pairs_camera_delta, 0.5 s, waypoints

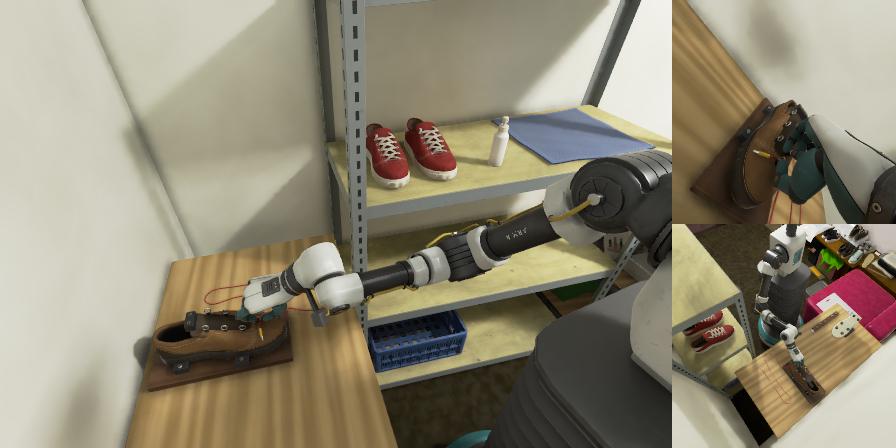R -173 213 773, -27 63 73, -94 1 -35, 4, tips 18 33 106, 18 61 108, 7 43 74, -10 41 66, -22 39 59. Base. Camera 734, -6 -78 -62

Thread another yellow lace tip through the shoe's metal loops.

position x=+40 y=-52 z=+61 rotation rx=-4.2 ry=+29.6 rz=+17.6 grip=+1 thumb thumb_x=+0 thumb_y=-1 thumb_z=+0 index index_x=+0 index_y=+1 index_z=+0 middle middle_x=+0 middle_y=+0 middle_z=-1 ring ring_x=+0 ring_y=+0 ring_z=+0 little little_x=+0 little_y=+0 little_z=+0 | base forward=+0 left=+0 turn_left=+0.1
